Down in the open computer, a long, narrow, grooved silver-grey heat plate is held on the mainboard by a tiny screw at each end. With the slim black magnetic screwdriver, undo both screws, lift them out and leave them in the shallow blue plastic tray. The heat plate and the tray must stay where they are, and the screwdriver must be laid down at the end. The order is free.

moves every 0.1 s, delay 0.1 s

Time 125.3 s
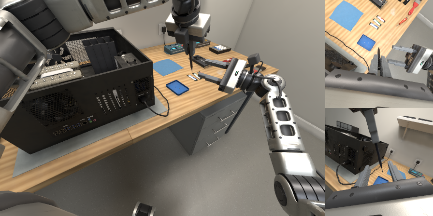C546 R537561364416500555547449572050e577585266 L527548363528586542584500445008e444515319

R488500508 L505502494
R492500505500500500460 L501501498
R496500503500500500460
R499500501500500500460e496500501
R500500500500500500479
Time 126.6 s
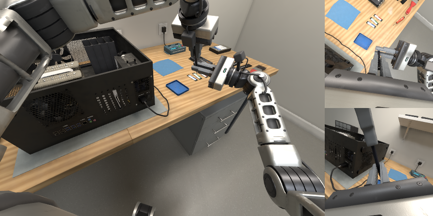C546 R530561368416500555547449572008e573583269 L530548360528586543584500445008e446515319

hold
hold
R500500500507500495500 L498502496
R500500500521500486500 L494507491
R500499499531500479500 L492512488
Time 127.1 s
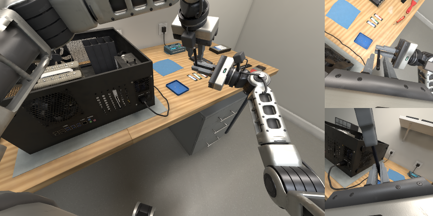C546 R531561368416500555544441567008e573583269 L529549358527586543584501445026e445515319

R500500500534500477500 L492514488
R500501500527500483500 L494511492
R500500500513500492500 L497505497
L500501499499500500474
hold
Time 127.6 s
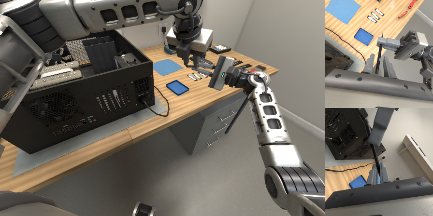C546 R531561368417500555522408533008e574583269 L526554354527586543584500445025e440517319

hold
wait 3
R500500500500500500540
R500500500500500500540
R500500500500500500540
hold
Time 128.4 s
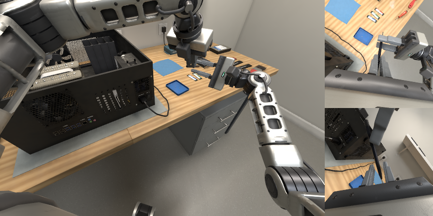C546 R531561368417500555522408533040e574583269 L526554354527587542584500445007e441517319

hold
hold
R505500497
R514500491
R525500483e511508486
R536500476
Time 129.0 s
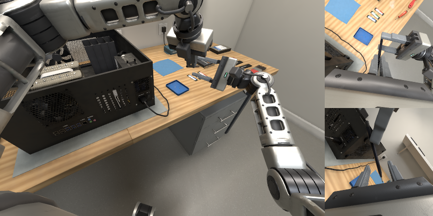C546 R534561366417500555522408533049e576584267 L526554354527587542584500445007e441517319

R542500472 L503503502
R544500471 L508507505
R544500471 L515513509501500500500
R544500471 L522519515504498499500
R543500471e518501479 L529524521507495497500
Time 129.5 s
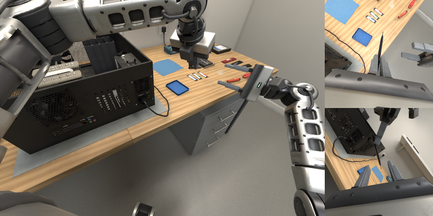C546 R554561353417500555522408534049e587588255 L528556356527587542584500445007e444519319

R543499471e516500480 L535529525510493495500
R539500474 L539532527512492494500
R533500479 L540533527513492494500
R524500485 L538535526513492494500
R516500490 L534539524513493493500
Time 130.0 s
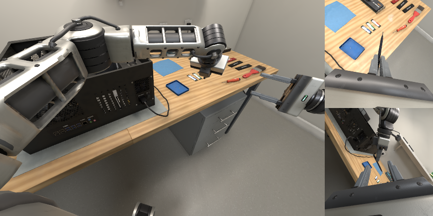C546 R578562337417500555522408533049e597588245 L549574370527575560590502456007e464528319

R509500494 L527544520512494493500
L519548515510494494500
L512545509507496496500
L505537503
R500500500 L501528500
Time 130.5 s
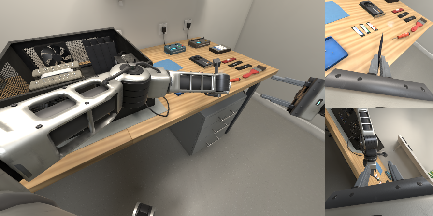C546 R583561334417500555522408533049e599587243 L562598379526560576594500467007e483546310

L500520500
L500514500
L499508500
L500505500
hold
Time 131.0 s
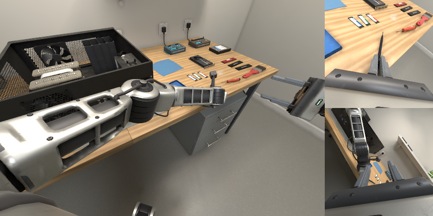C546 R583561334417500555522408533049e599587243 L562608380527559576594500467007e487552306

L500501500
hold
hold
L500501500500500500525
hold
hold
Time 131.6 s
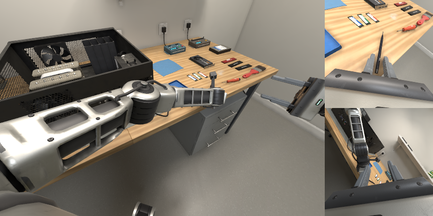C546 R583561334417500555522408533049e599587243 L562609380527559576594500467032e487553305

L500500500
L499496497
L497488491
L494477485500500500540e479480518
L492467479500500500540
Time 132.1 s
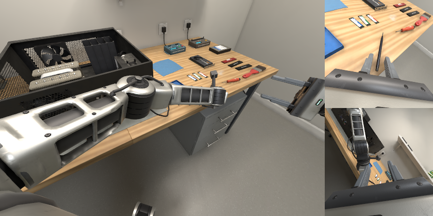C546 R583561334417500555522408533049e599587243 L561605377527559576594500467032e484551308

L491462475500500500540
L491460474500500500540
L492463477500499500540
L494470482499499500540
L496478487499500500540
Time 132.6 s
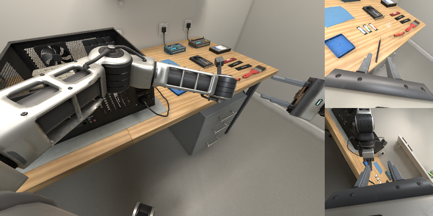C546 R583561334417500555522408533049e599587243 L557587365527558577594500467040e473538316

L497485491500500500540
L498491495
L499496498
hold
hold
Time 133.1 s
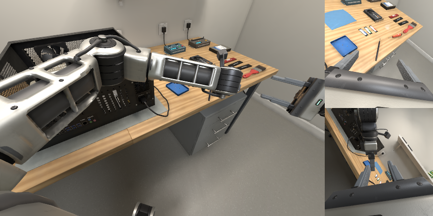C546 R583561334417500555522408533049e599587243 L555579360527559577595500467110e470534317

hold
hold
hold
hold
hold
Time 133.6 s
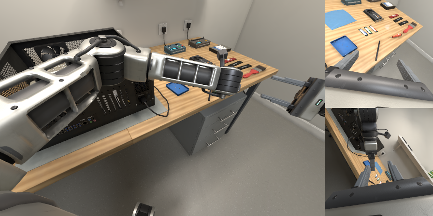C546 R583561334417500555522408533049e599587243 L555579360527559577595500467110e470533317

hold
hold
hold
hold
hold
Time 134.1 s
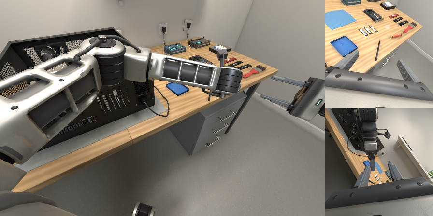C546 R583561334417500555522408533049e599587243 L555579360527559577595500467110e470533317

done
